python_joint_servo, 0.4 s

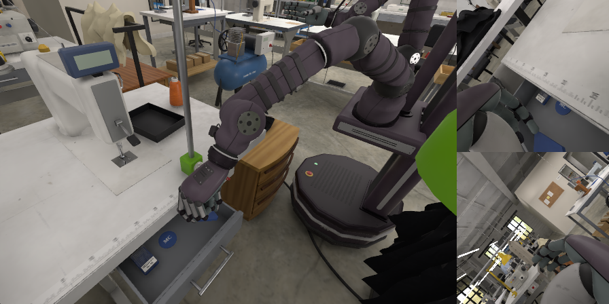R joints -47 10 1 133 33 -57 48, 522 97 1102, 55 83 5, 83 -55 11, 114, tips 15 -24 137, 21 109 141, 4 109 141, -13 110 136, -28 111 118. L joints 60 40 -9 61 -26 27 22, 290 934 756, -13 4 -99, -31 -95 0, 27, tips 15 -8 139, 15 -65 140, 6 -35 75, -9 -32 66, -23 -33 59. Torso joints 366. Camera 77 1134 1196, 45 -62 -64, -78 -62 4
right.servo_j([-0.826, 0.170, 0.010, 2.316, 0.581, -0.987, 0.840])
right.gripper.move(0.114)
right.move_thumb(0.015, -0.024, 0.137)
right.move_index(0.021, 0.109, 0.141)
right.move_middle(0.004, 0.109, 0.141)
right.move_ring(-0.013, 0.110, 0.136)
right.move_little(-0.028, 0.111, 0.118)
left.servo_j([1.043, 0.699, -0.164, 1.057, -0.448, 0.468, 0.381])
left.gripper.move(0.027)
left.move_thumb(0.015, -0.008, 0.139)
left.move_index(0.015, -0.065, 0.140)
left.move_middle(0.006, -0.035, 0.075)
left.move_ring(-0.009, -0.032, 0.066)
left.move_little(-0.023, -0.033, 0.059)
torso.move(0.366)

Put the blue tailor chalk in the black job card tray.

left.servo_j([0.991, 0.509, -0.135, 1.282, -0.412, 0.556, 0.317])
left.gripper.move(0.025)
left.move_thumb(0.015, -0.009, 0.139)
left.move_index(0.016, -0.063, 0.140)
left.move_middle(0.006, -0.035, 0.076)
left.move_ring(-0.009, -0.032, 0.067)
